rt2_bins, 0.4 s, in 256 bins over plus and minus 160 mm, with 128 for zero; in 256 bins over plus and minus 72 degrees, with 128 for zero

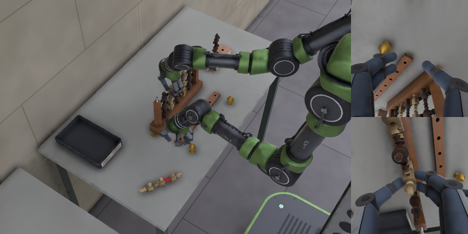R 691 50 158, -2 -1 -100, -99 14 2, 16, tips 0 -17 144, 12 16 146, -12 15 146. L 563 191 86, 9 -15 -98, 86 50 1, 44, tips 0 31 146, 12 -30 147, -12 -30 146. Base. Camera 9 1022 1481, 35 -52 -78, -83 -56 0

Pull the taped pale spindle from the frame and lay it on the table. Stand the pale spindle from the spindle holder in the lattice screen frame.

0 125 127 169 128 128 129 167 128 117 129 128 137 129 128 139 129 132 107 128 132 130 114 168 128 128 128 128 128 128 128 128 128 128 128 128
